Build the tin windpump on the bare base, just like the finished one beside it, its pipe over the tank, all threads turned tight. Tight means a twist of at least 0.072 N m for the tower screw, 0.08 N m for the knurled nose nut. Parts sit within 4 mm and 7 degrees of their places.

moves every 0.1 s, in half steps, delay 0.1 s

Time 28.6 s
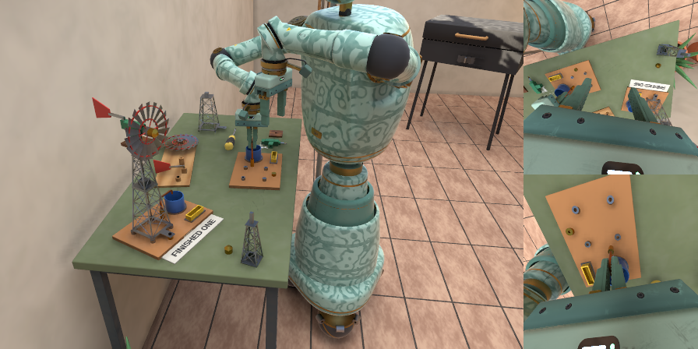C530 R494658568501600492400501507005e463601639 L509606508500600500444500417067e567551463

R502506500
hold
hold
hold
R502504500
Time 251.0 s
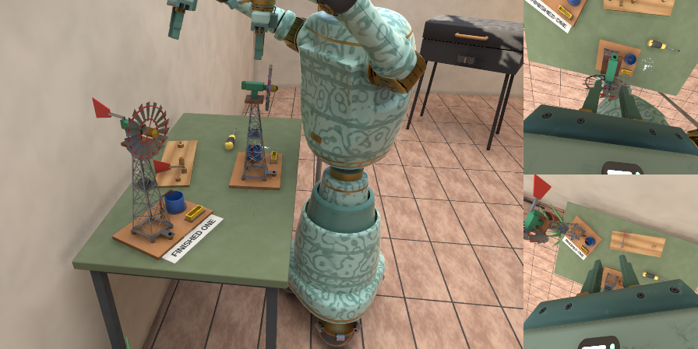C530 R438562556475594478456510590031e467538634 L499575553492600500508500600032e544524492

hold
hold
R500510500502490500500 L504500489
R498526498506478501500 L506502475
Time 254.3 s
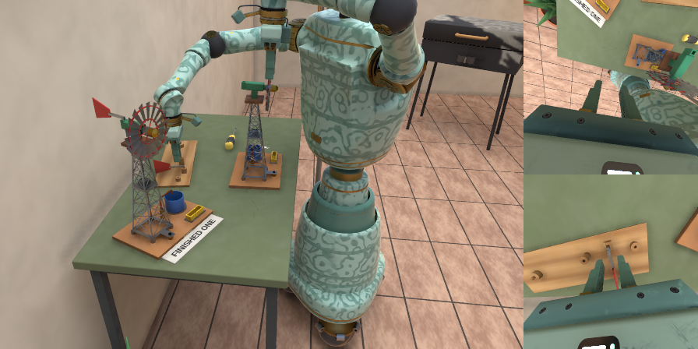C530 R432664555504600500506500400025e458582616 L507576510496600500508500600032e566529465

R510532502504502501500
R508528503502502500500
R506520503
R504512501
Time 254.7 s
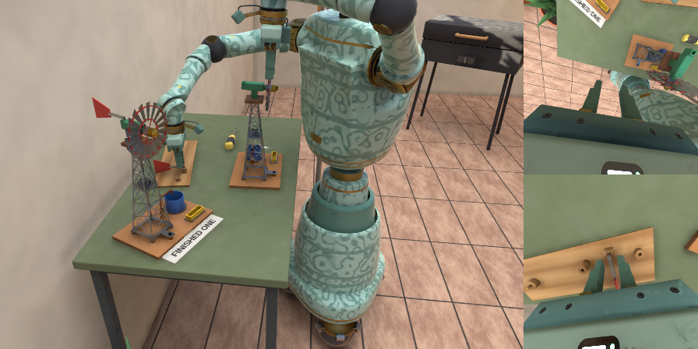C530 R433670555505600502505502400025e458585615 L507576510496600500508500600032e566529465

R500504500
hold
hold
R500500500500500500475
hold
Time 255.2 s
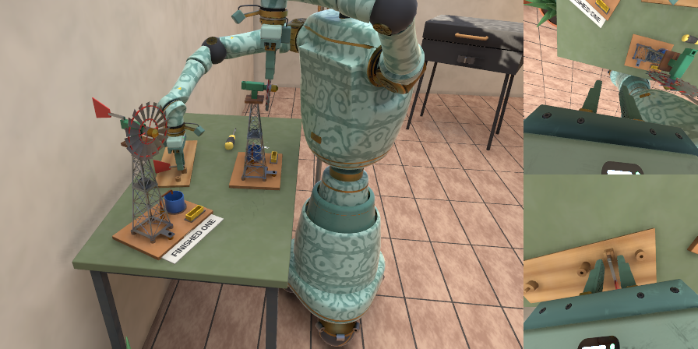C530 R433671555504600502505502400025e459586614 L507576510496600500508500600032e566529465

R502498500
hold
hold
hold
R500492500
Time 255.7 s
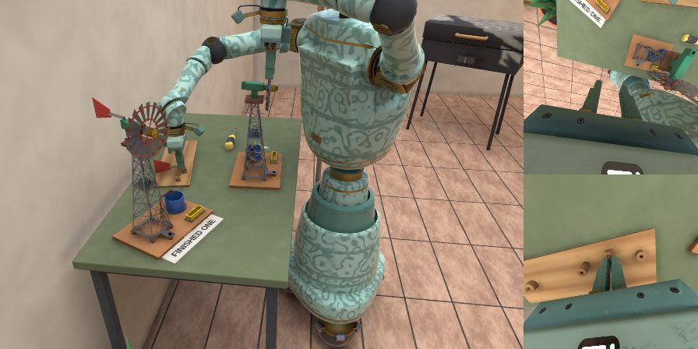C530 R433671555505600502505502400006e459586614 L507576510496600500508500600032e566529465

R500484500
R502468498
R506454499500502500500
R517438497
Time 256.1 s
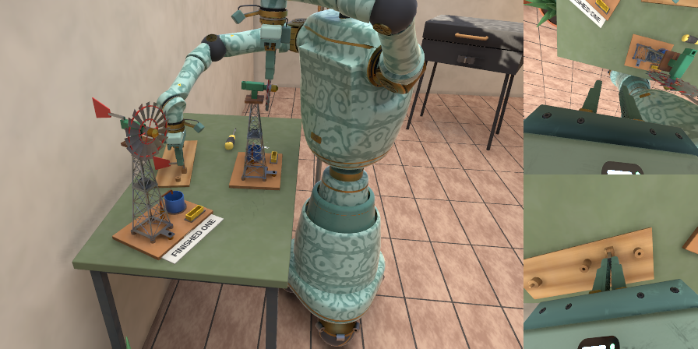C530 R433665555504600502504502400006e458582616 L507576510496600500508500600032e566529465

R529426495500502502500
R540414491500504502500
R548408490500506500500
R553404489
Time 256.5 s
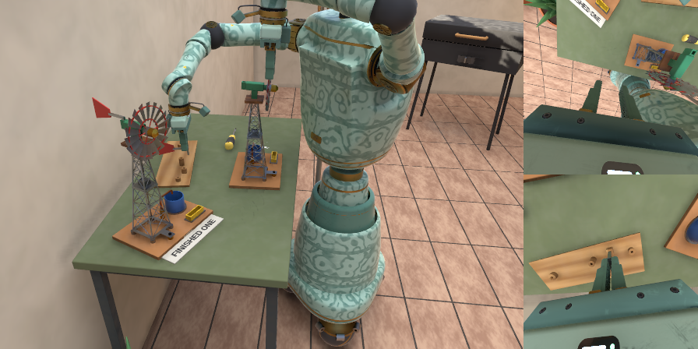C530 R441648554503600501502501400006e457571620 L507576510496600500508500600032e566529465

R551402488500504500500
R549402488500506500500
R549402488
R549404486500504500500
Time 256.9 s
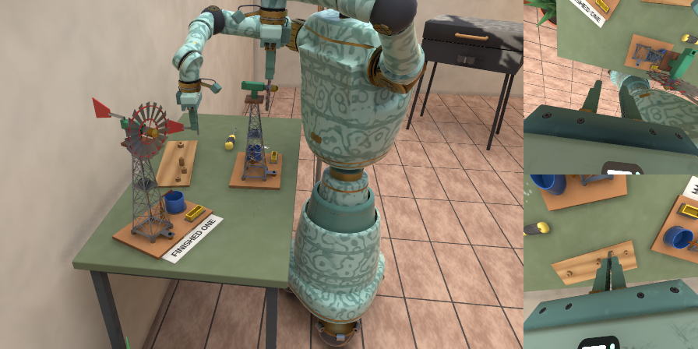C530 R451628552502600501499501400006e459559622 L507576510496600500508500600032e566529465

R551404488500504500500
R550404490500504500500
R552404493498504500500
R554406495498504500500
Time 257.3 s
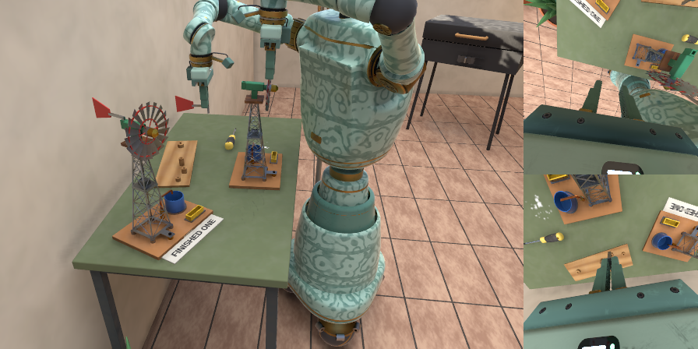C530 R461608550501600500496500400006e462548622 L507576510496600500508500600032e566529465

R555408497500504500500
R559410502
R562416507500502500500
R563426513
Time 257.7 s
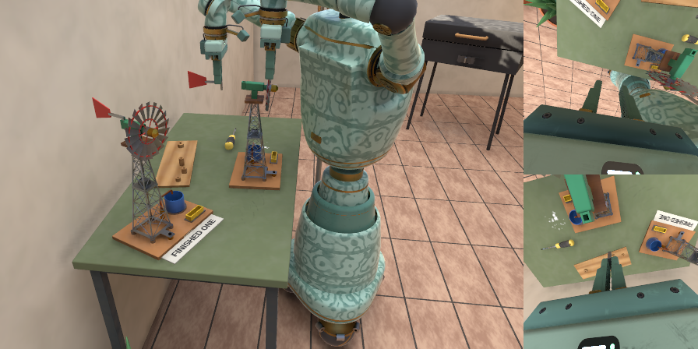C530 R473590551500600500494500400006e466538623 L507576510496600500508500600032e566529465

R562442517
R550468515500500500500
R535494510
R517510507
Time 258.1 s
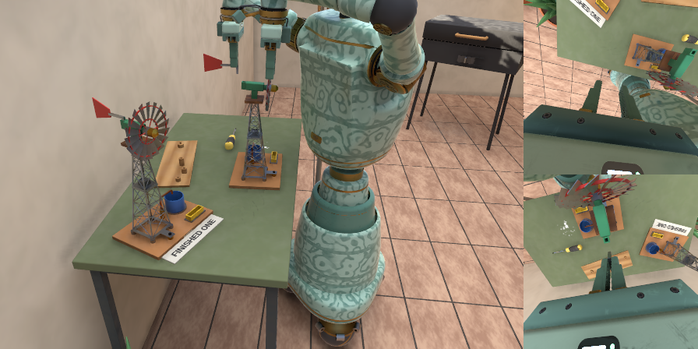C530 R484582554499600500494500400006e469533625 L507576510496600500508500600032e566529465

R506514503
R502510500
R502504500
hold
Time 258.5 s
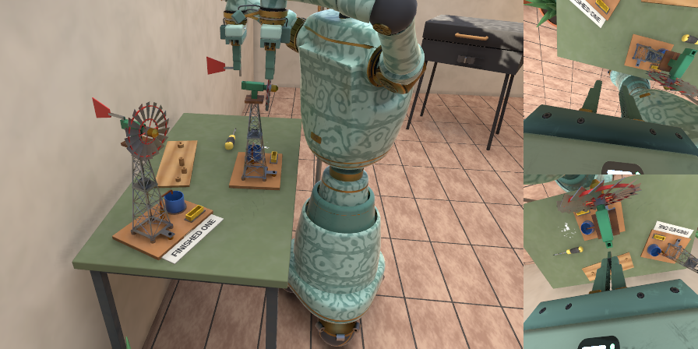C530 R485585554500600500493500400006e468534625 L507576510496600500508500600032e566529465

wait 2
R506502499500500502500
R513504498499500506500
R516508499499500508500
R516508499499500506500
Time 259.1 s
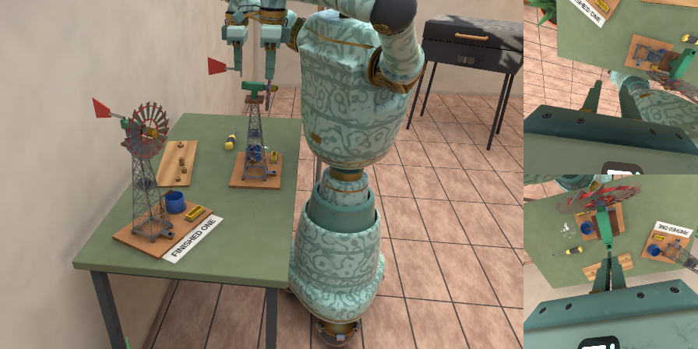C530 R486585554497600500493500400006e469534624 L507576510496600500508500600032e566529465

R510508500499500504500
R504506499
R502504500
hold
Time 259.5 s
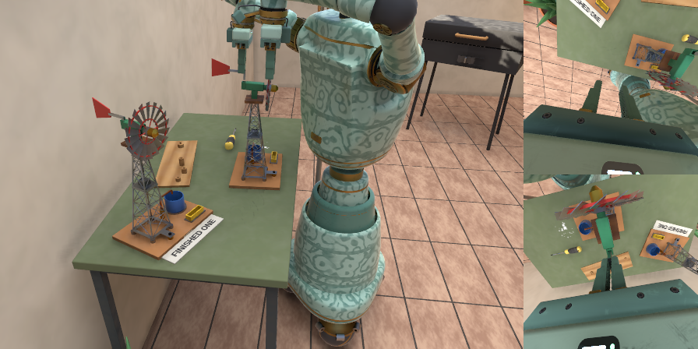C530 R488587553495600499493499400006e468534623 L507576510496600500508500600032e566529465

hold
hold
R500502500
R500504500502500500500
R500506502
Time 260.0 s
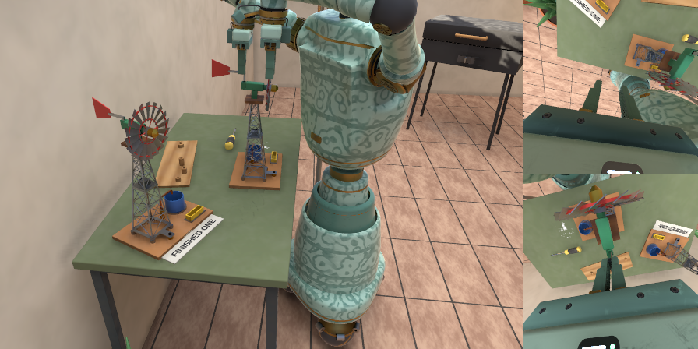C530 R488588553495600500493500400005e468534623 L507576510496600500508500600032e566529465

R500506502
R500506502
R500506500
R502504500
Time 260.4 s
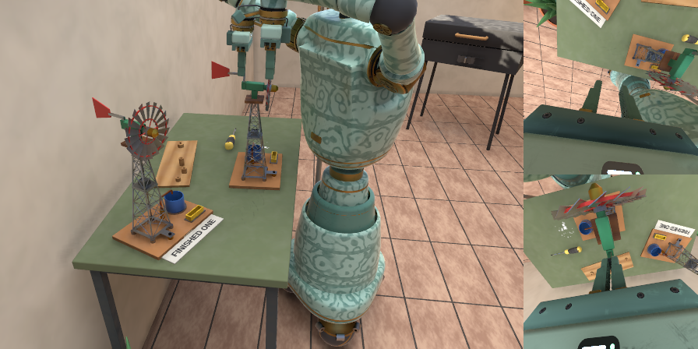C530 R487589554495600500493500400005e468535623 L507576510496600500508500600032e566529465

R502502500
hold
hold
R500504500
R500508500
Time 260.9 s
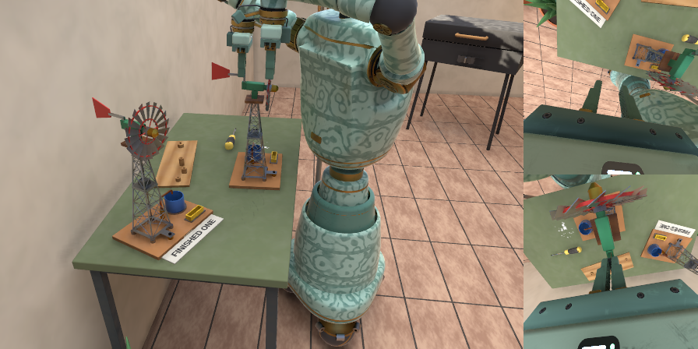C530 R487590554495600500493500400005e468535623 L507576510496600500508500600032e566529465

R500514502
R500516502
R500512500
R500506500
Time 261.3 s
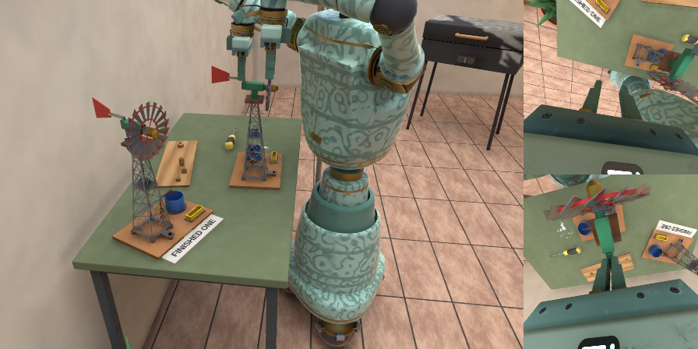C530 R487593554495600500493500400005e467537623 L507576510496600500508500600032e566529465

hold
hold
hold
R500500500500500500516
hold
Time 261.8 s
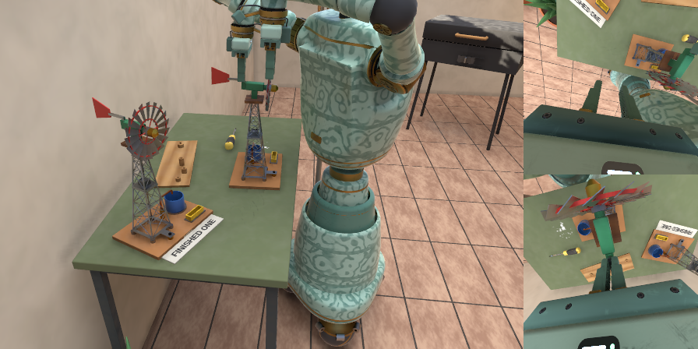C530 R487593554495600500493500400011e467537623 L507576510496600500508500600032e566529465

hold
hold
R502496502
R502488502
R502478500
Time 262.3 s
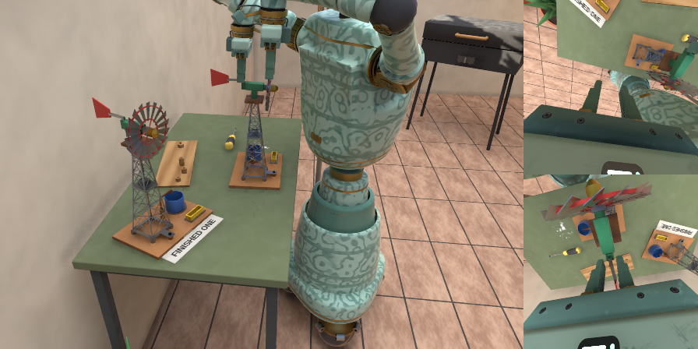C530 R487592554495600500493500400021e467537623 L507576510496600500508500600032e566529465

R504468501
R504466501
R502474500
R502486500
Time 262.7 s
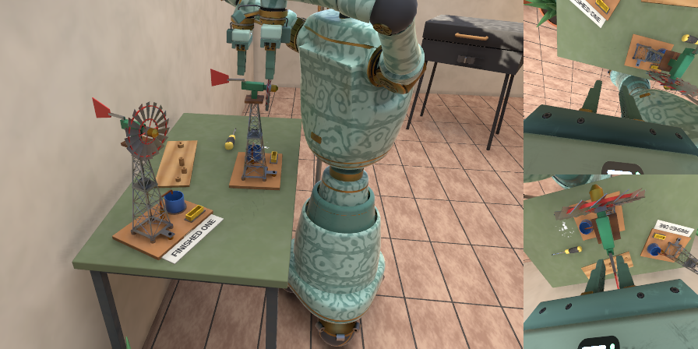C530 R487586554495600500493500400021e469534623 L507576510496600500508500600032e566529465

R500492500
hold
hold
R502500500
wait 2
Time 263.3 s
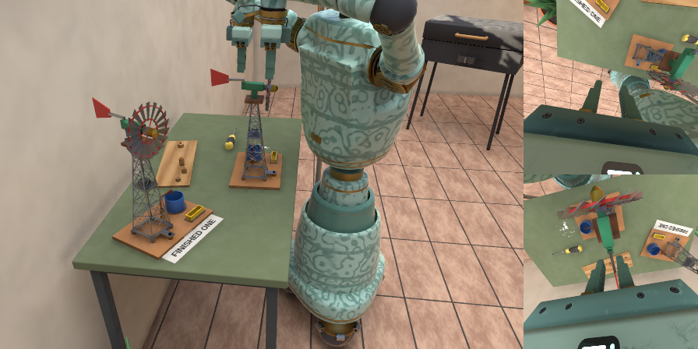C530 R487586554495600500493500400021e469533623 L507576510496600500508500600032e566529465

hold
R502488500500500500503
R502476500500500500515
R500458500
R500444500500500500514
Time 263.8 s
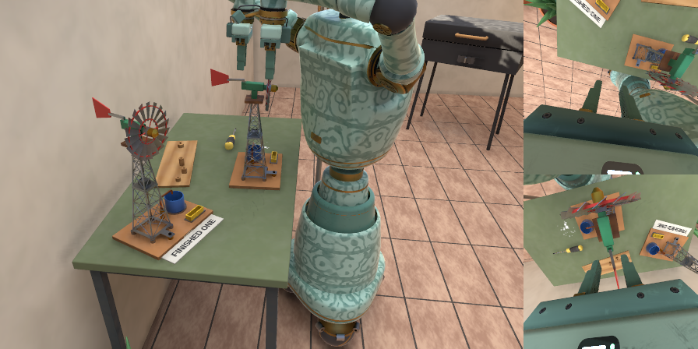C530 R487581554495600500494500400036e470531623 L507576510496600500508500600032e566529465

R502436502
R502440502500500500505
R500458500
R500476500
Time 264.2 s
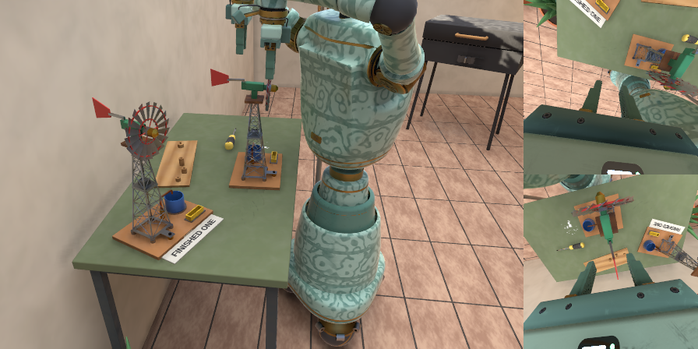C530 R488569554495600500494500400056e475526624 L507576510496600500508501600032e566529465

R500488500
hold
hold
hold
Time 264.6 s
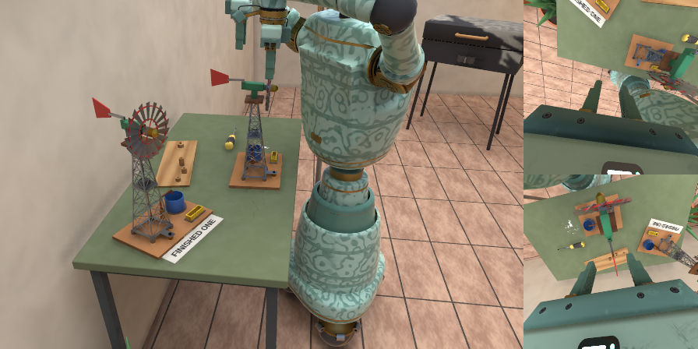C530 R487568554495600500494500400056e475525624 L507576510496600500508500600032e566529465

hold
hold
hold
hold
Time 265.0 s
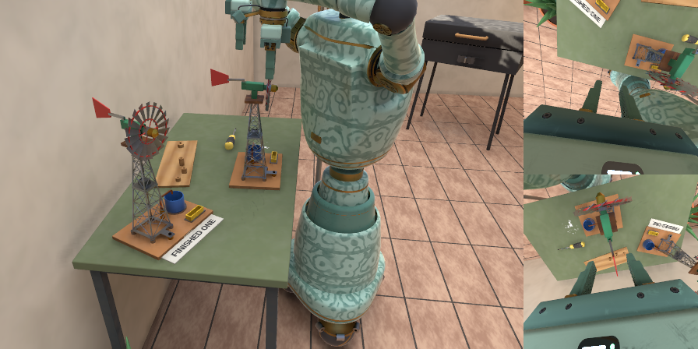C530 R487568554495600500494500400056e475525624 L507576510496600500508500600032e566529465

hold
hold
hold
hold
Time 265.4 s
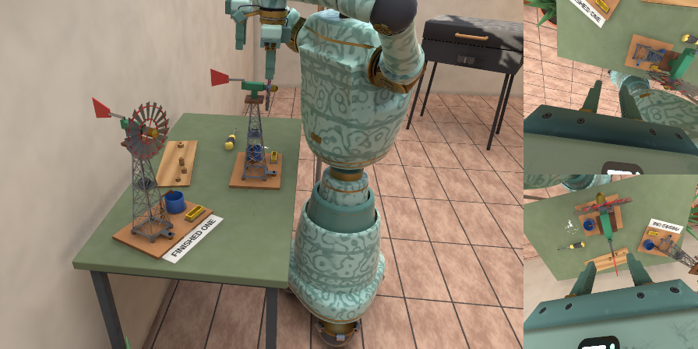C530 R487568554495600500494500400056e475525624 L507576510496600500508500600032e566529465

done
